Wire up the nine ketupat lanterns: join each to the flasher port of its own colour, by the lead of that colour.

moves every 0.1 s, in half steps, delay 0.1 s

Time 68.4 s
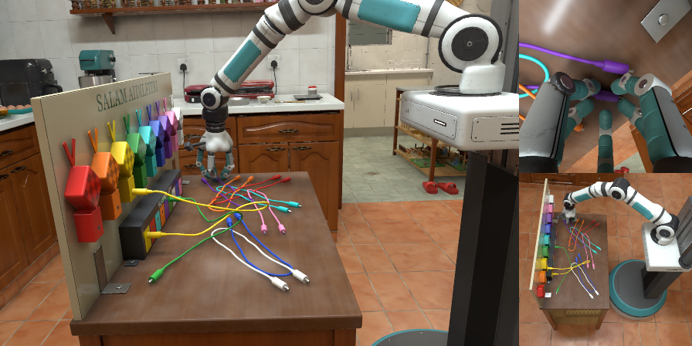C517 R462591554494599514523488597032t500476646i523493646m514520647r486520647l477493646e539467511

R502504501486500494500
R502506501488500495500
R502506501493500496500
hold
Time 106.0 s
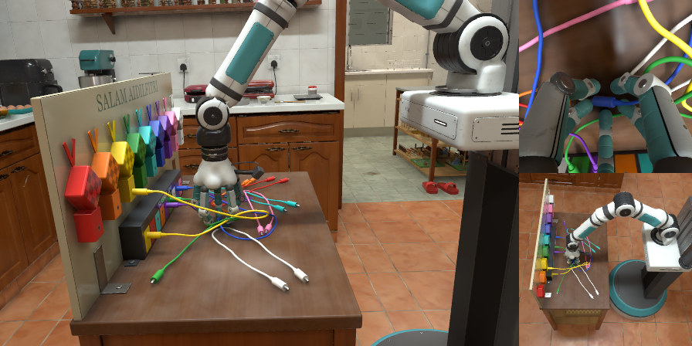C517 R473593468499600505409501458032t500476647i523492646m514519646r486520647l476492647e539452470

R502500501t500505500i496502500m497496500r503496500l505502500
R502498506t500505500i495501500m497496500r503496500l505502500
R502496506t500505500i495501500m497496500r503496500l505501500
R501492504t500505500i499500500m499500500r503496500l505501500
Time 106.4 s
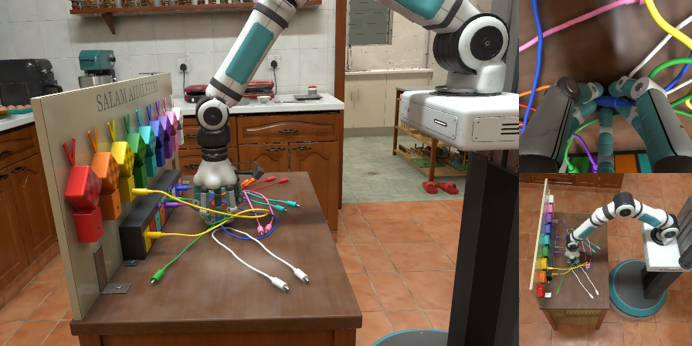C517 R473593468499600505409501458021t500482647i519494647m512516647r489515647l481494647e539452470

R502486501t500505500r503495500l500500499
R502482501t500505500i501500499m500500499r503495500l500500499
R503482497t500500499r503495499
R502482493t500503498i494502498m496494498r503496497l506502498
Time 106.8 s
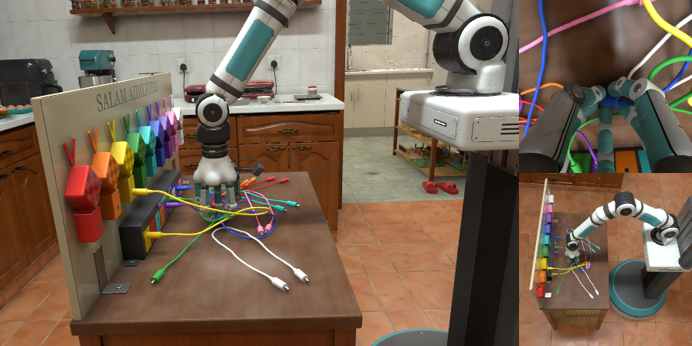C517 R473590468499600505409501458015t500487647i518494647m511516647r492511648l482494647e540450471

R503482489t500507496i489504496m494490495r506492494l511503496
R503484489t500510495i487505494m492489493r507490492l513504494
R503482489m493490494
R503480489t500508496
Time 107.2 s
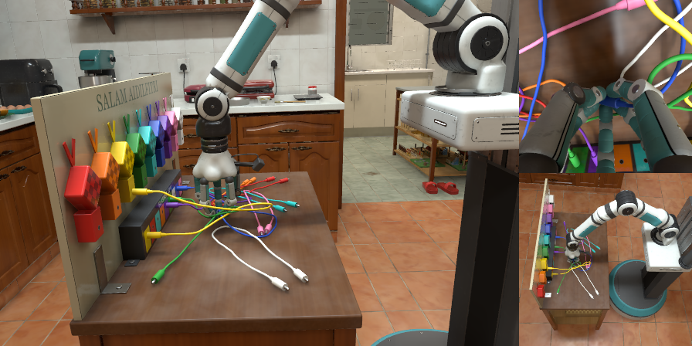C517 R473587466499600505409501458011t500488646i515494646m509514646r493510647l485495647e542448469

R503476491r506491494
R503474495498500499500
R501482498
R502492501
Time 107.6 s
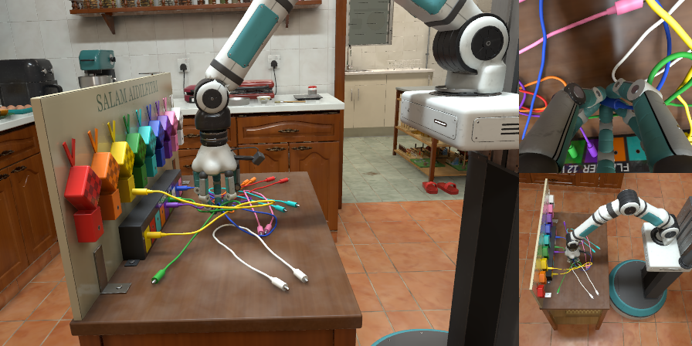C517 R474583464499600505409501458010t500488646i515494646m508513646r494510646l485495646e544446469

R502498501
hold
Rt500511494i486506492m492487492r509487491l515505491
R501496498t500521486i473510480m484476480r517475478l529509479
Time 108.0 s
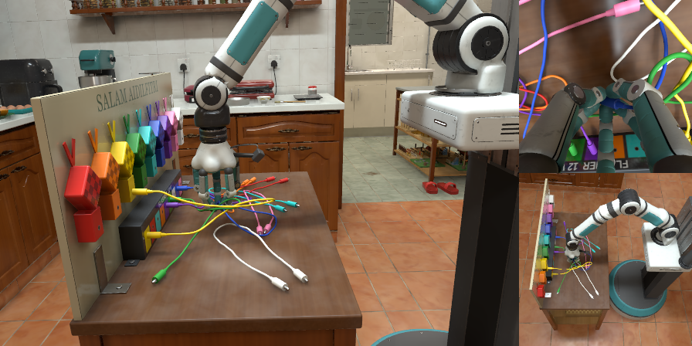C517 R474582463500600504409501458010t500488646i515494646m508513646r494510646l485496646e544445469

R503494495t500531475i461514463m477466463r524466460l540512462
R504492493t500532472i461515460m477465460r525465456l536511463
R504492493r524466457l535511464
R501494491t500531473i462515461m477466461r524466458
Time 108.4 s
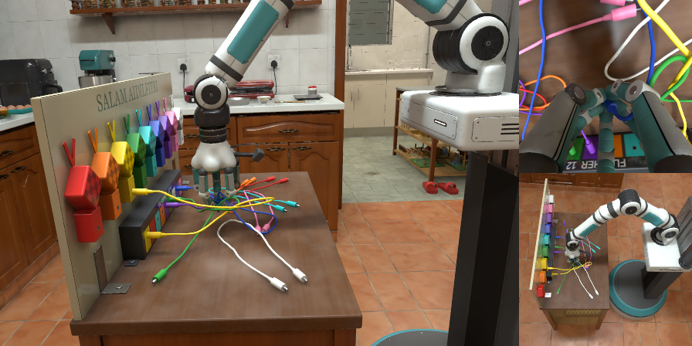C517 R474581462500600504409501458006t500490645i512494645m507512645r495509645l492498642e544445468

R501494491t500531474
R504494493
R505494494
R503494497
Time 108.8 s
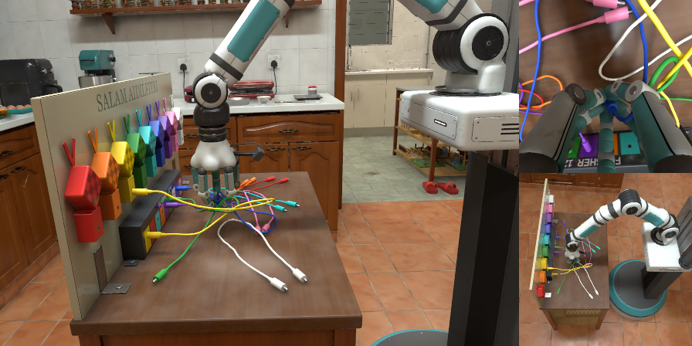C517 R474580460500600504409501458006t500491645i511494644m507512645r495509645l492498642e545444467

hold
hold
hold
hold
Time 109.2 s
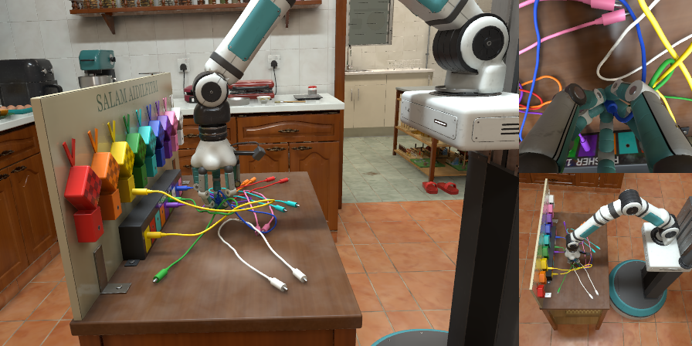C517 R474580459500600504409501458006t500491645i511494644m507512645r495509645l492498642e545444467

hold
hold
hold
hold
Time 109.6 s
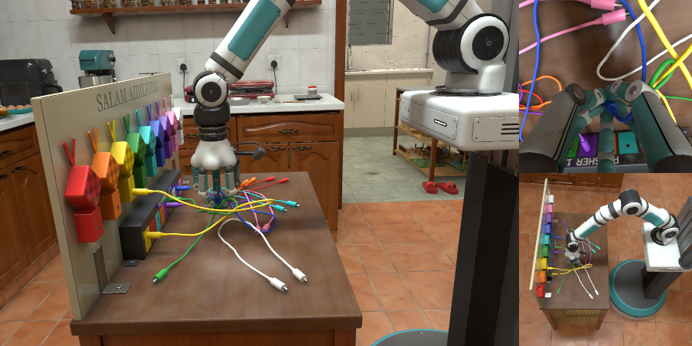C517 R474580460500600504409501458006t500491645i511493644m507512645r495509645l492498642e545444467

hold
hold
hold
hold
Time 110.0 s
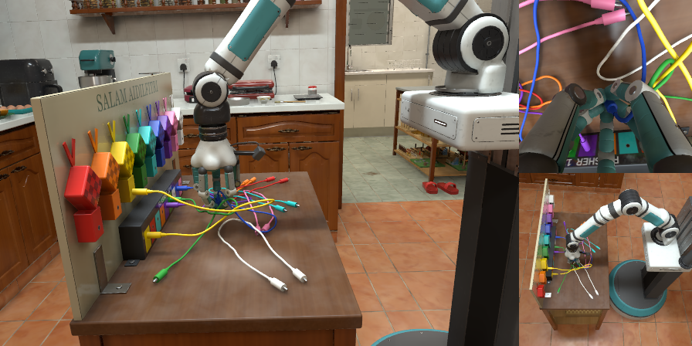C517 R474580460500600504409501458006t500491645i511493644m507512645r496509645l492499642e545444467

hold
R502486501501498504500
R502470501500494508500
R501454504499482517500
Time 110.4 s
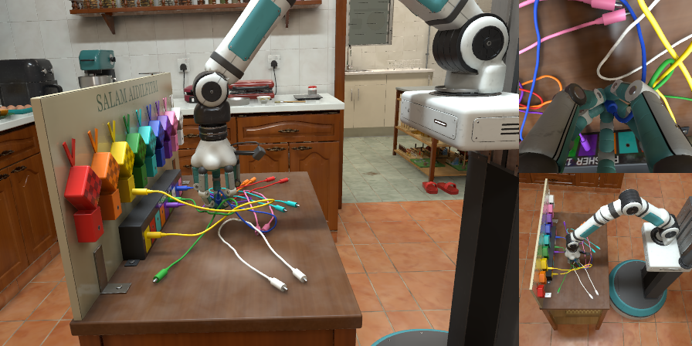C517 R474579460499600505410501457006t500491645i511493644m507512645r496509645l492499642e546443467

R503448510499466525500
R500448521503452537500
R497454532506442546500
R492466550513438550500
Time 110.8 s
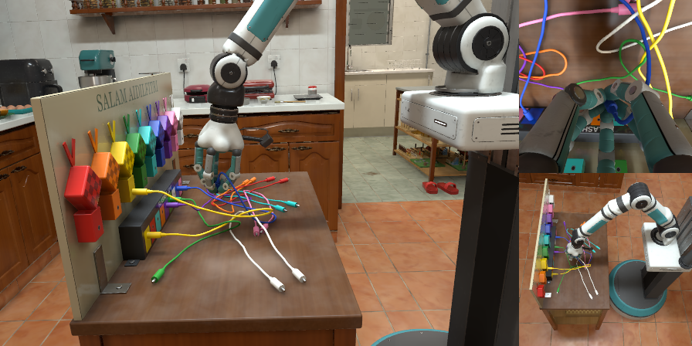C517 R473569461479598502423485437006t500491645i511493644m507512645r496509645l492499642e556433469

R488476562520442550500
R486486558521454542500
R489490553521468533500
R487492554519474530500
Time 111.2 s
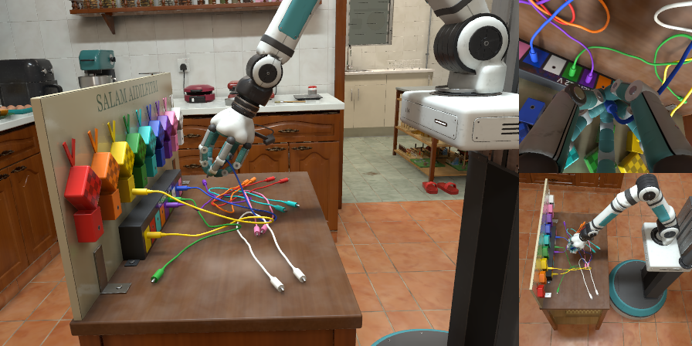C517 R470563472447585498463475410006t500491645i511493644m507512645r496509645l492499642e562427475

R485494561525472534500
R483498574536468541500
R480500579546466547500
R478498572551466549500
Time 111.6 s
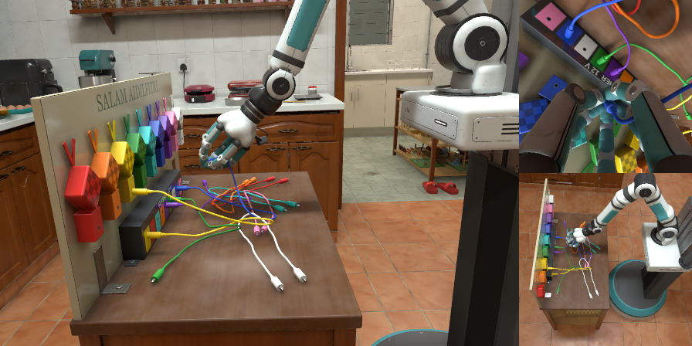C517 R466562486427568499490488401006t500491645i511493644m507512645r496509645l492499642e560429482

R464498553548470548500
R438502529539478540500
R426504512526484532500
R438502502512492519500
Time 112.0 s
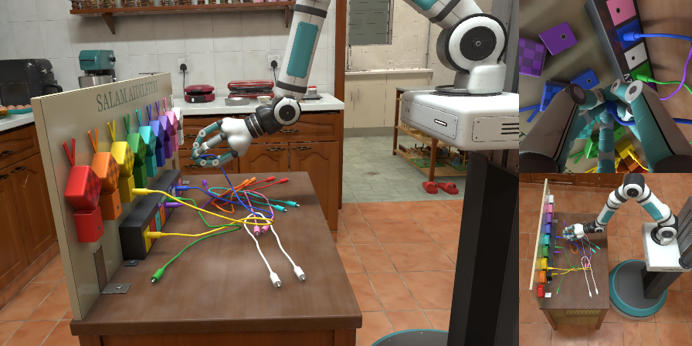C517 R456561497409541500510522403006t500491645i511493644m507512645r496509645l492499642e549441490

R458500500503498511500
R475496499
R487498500501500502500
R496498501
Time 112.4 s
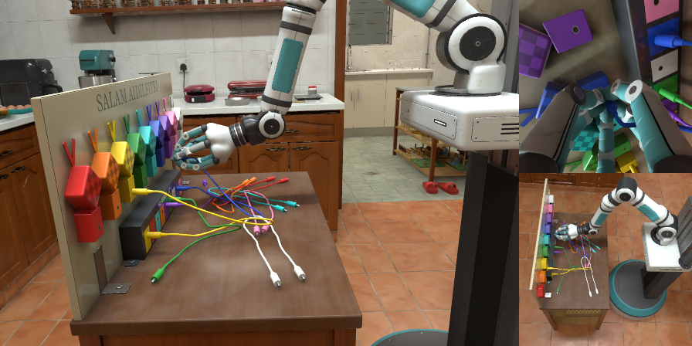C517 R446562497405531498511529405006t500491645i511493644m507512645r496509645l492499642e543448491

hold
hold
hold
R498498501
R496498499501500502500
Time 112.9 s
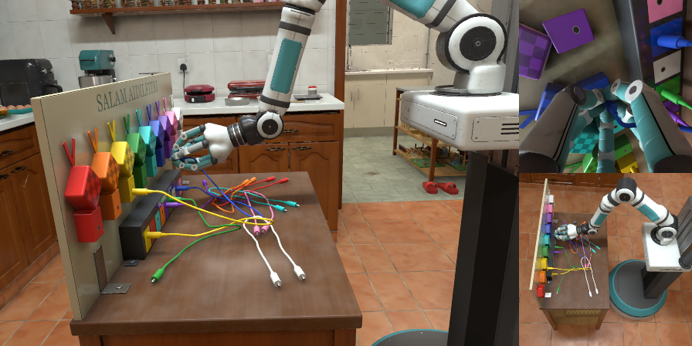C517 R445562497405531498511529405006t500491645i511493644m507512645r496509645l492499642e543448491

R494498500
R494498500499500502500
R494498502
R494498502
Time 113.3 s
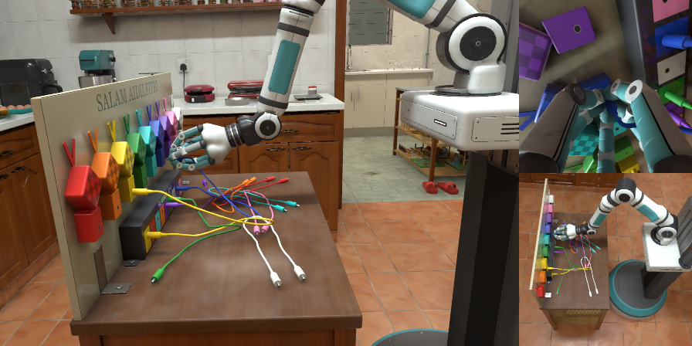C517 R443562497405530498511529405006t500491645i511493644m507512645r496509645l492499642e542449491

R492498500
R492498500
R492498500
R489498499
